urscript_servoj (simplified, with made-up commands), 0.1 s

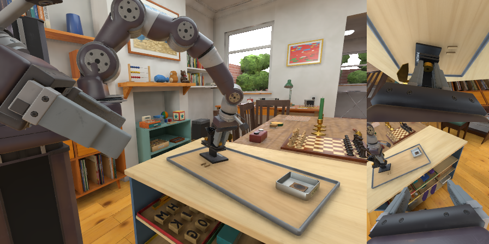R joints -20 0 42 121 124 41 21, 372 53 277, 36 70 -62, 88 -47 -3, 94. L joints 57 35 57 51 -31 45 121, 225 595 98, -34 16 -93, -43 -90 1, 25. Torso joints 745. Base. Camera 586 -56 326, -65 74 -18, 76 65 -3
right: servoj([-0.3442, -0.0052, 0.7312, 2.1071, 2.1560, 0.7084, 0.3654])
right: rq_move(0)
left: servoj([0.9956, 0.6044, 0.9948, 0.8851, -0.5461, 0.7919, 2.1139])
left: rq_move(187)
set_torso([0.745])
set_base([0.000, 0.000, 0.0000])

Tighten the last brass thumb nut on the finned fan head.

left: servoj([0.9948, 0.6074, 0.9911, 0.8859, -0.5437, 0.7946, 2.0998])
left: rq_move(195)
set_base([0.000, 0.000, -0.0001])
